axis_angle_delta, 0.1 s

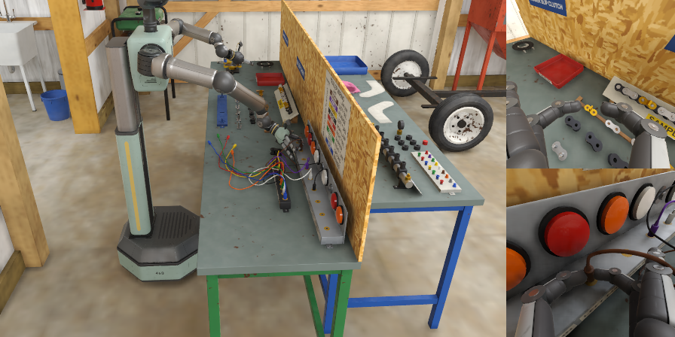R 771 -319 52, 75 -53 -39, -57 -82 0, 7, tips 0 -14 129, 23 88 141, 0 11 133, -23 83 143. L 560 517 227, 73 50 -47, 57 -82 1, 25, tips 0 23 129, 23 -102 129, 0 -20 131, -23 -103 129. Base. Camera 419 -2284 1057, 5 87 -49, 100 -6 0

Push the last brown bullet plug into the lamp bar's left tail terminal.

right position: -0.1 -0.2 -1.2; rotation: 0.03 0.98 0.18 0.7; gripper: 0.0; thumb: 0.0 2.4 -1.9; index: 0.0 0.0 0.0; middle: 0.0 -3.7 -3.7; ring: 0.0 0.4 -0.3
left position: 0.2 -0.1 0.0; rotation: 0.89 0.45 -0.05 0.2; gripper: 2.5; thumb: 0.0 0.0 0.0; index: 0.0 0.0 0.0; middle: 0.0 0.0 0.0; ring: 0.0 0.0 0.0
base: 0.0 0.0 0.0
